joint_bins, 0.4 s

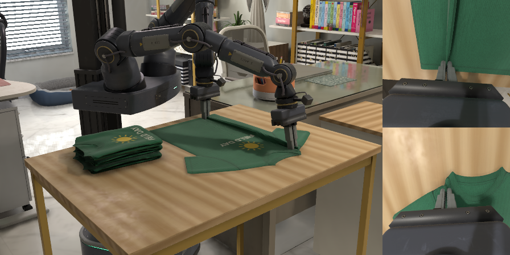R joints 1 82 -22 27 -4 60 28, 731 -271 16, 18 -11 -98, -50 -87 0, 5. L joints -35 61 3 106 -38 31 42, 358 -55 15, 1 -1 -100, -50 -87 0, 4. Torso joints 542. Base. Camera 958 -1603 531, -37 87 -32, 92 38 -3

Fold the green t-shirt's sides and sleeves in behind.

127 127 128 128 128 129 128 0 128 125 129 128 129 132 127 0 128 128 128 128
